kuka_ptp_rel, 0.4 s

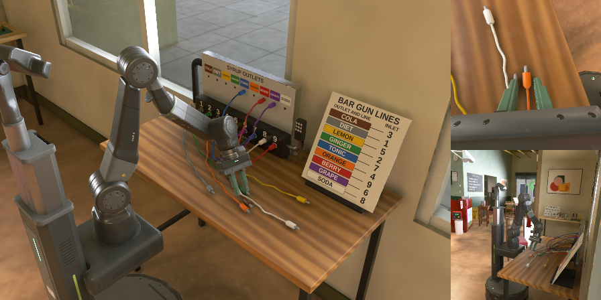R joints 18 26 107 -40 51 111, 400 -282 75, -11 -49 -87, -98 22 0, 25. Torso joints 334. Base. Camera -513 -1095 1061, 59 58 -56, 70 -72 0

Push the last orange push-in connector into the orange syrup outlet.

PTP_REL {A1 -3.86, A2 3.88, A3 3.64, A4 -3.29, A5 -3.91, A6 9.27}
GRIP(16.4)
